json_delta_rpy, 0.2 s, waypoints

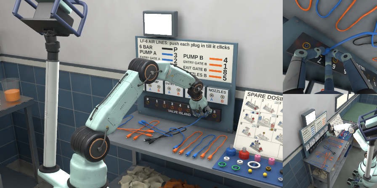R 703 -10 966, 51 15 -85, -29 96 0, 5, tips 0 -23 144, 0 0 144, -9 0 146. Base. Camera -728 -995 1677, 67 67 -32, 70 -71 -3

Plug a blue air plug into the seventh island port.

{"arm": {"position": {"x": 5.7, "y": 0.6, "z": -0.5}, "grip": 0.18, "thumb": {"thumb_x": 0.0, "thumb_y": 22.1, "thumb_z": -11.1}, "index": {"index_x": -28.2, "index_y": -16.3, "index_z": -28.6}, "middle": {"middle_x": 35.1, "middle_y": -14.9, "middle_z": -31.6}}, "base": {"forward": -0.1, "left": 0.0, "turn_left": 0.0}}
